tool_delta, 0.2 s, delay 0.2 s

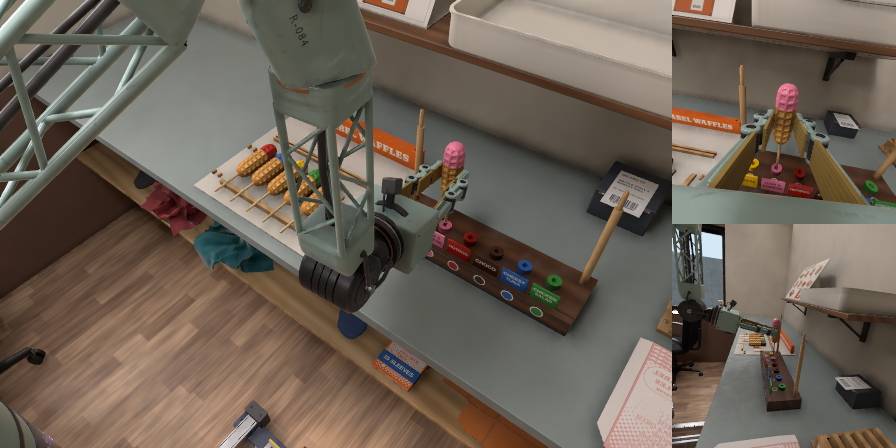R 160 640 687, 56 24 79, 81 0 -58, 37. Camera 1622, -5 74 67, 100 7 0

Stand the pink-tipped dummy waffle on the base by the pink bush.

R493500502500499500497
